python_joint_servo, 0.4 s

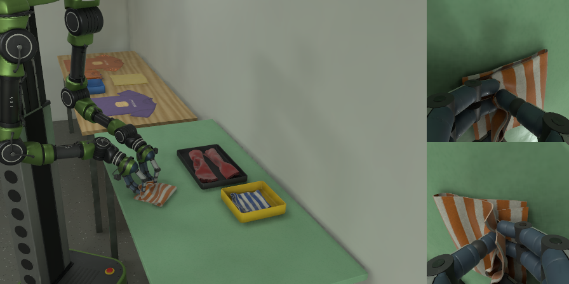R joints -49 -17 99 -69 -51 -90, 420 -16 33, 48 7 -87, -87 12 -47, 0, tips 0 -5 143, 12 8 146, -12 7 145. L joints -22 -23 104 0 -12 -173, 437 68 34, 42 -25 -87, 85 -24 47, 0, tips 0 6 143, 12 -7 145, -12 -7 145. Torso joints 757. Base. Camera 1108 -1492 1014, -23 87 -43, 96 27 3
right.servo_j([-0.858, -0.297, 1.729, -1.199, -0.882, -1.569])
right.gripper.move(0.000)
right.move_thumb(0.000, -0.005, 0.143)
right.move_index(0.012, 0.008, 0.146)
right.move_middle(-0.012, 0.007, 0.145)
left.servo_j([-0.379, -0.404, 1.809, 0.002, -0.209, -3.028])
left.gripper.move(0.000)
left.move_thumb(0.000, 0.006, 0.143)
left.move_index(0.012, -0.007, 0.145)
left.move_middle(-0.012, -0.007, 0.145)
torso.move(0.757)
base.move(0.000, 0.000, 0.000)

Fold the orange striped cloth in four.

right.servo_j([-0.856, -0.296, 1.729, -1.198, -0.880, -1.572])
right.move_thumb(0.000, 0.003, 0.139)
right.move_index(0.012, -0.001, 0.142)
right.move_middle(-0.012, 0.001, 0.142)
left.servo_j([-0.379, -0.379, 1.794, -0.174, -0.228, -2.803])
left.move_thumb(0.000, -0.002, 0.139)
left.move_index(0.012, 0.000, 0.142)
left.move_middle(-0.012, 0.001, 0.142)
